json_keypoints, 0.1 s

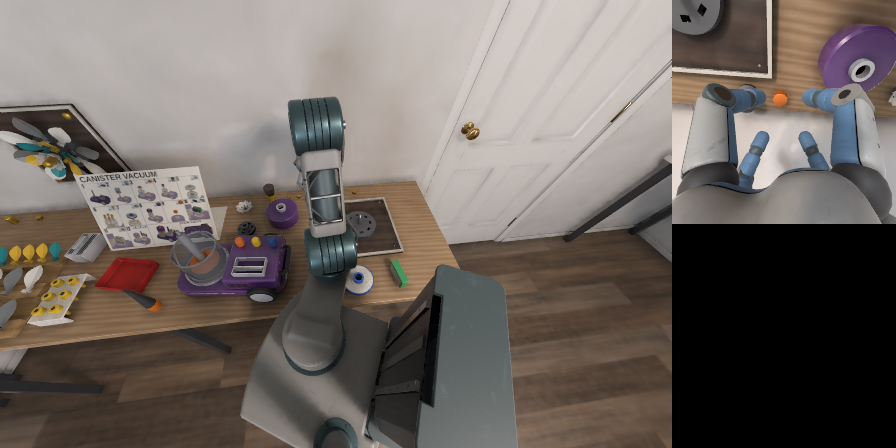R 309 -530 180, 10 -17 -98, 97 -20 13, 71, tips 0 -45 157, 45 0 158, 0 45 157, -45 0 158. Base. Head -69 52. Camera -33 93 782, 22 -57 -79, -93 -36 0
{"arm": {"points": [297.1, -510.0, 297.6, 265.3, -521.1, 173.8, 353.2, -539.5, 186.0], "thumb": [0.0, -44.8, 157.3], "index": [45.0, 0.0, 157.7], "middle": [0.0, 44.8, 157.5], "ring": [-44.9, 0.0, 157.6]}, "base": [0.0, 0.0, 0.000], "head": [-1.204, 0.907]}

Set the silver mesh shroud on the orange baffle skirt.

{"arm": {"points": [273.6, -561.0, 268.1, 241.6, -571.9, 144.3, 329.0, -593.4, 157.0], "thumb": [0.0, -45.7, 157.0], "index": [45.9, 0.0, 157.5], "middle": [0.0, 45.6, 157.2], "ring": [-45.0, 0.0, 157.8]}}
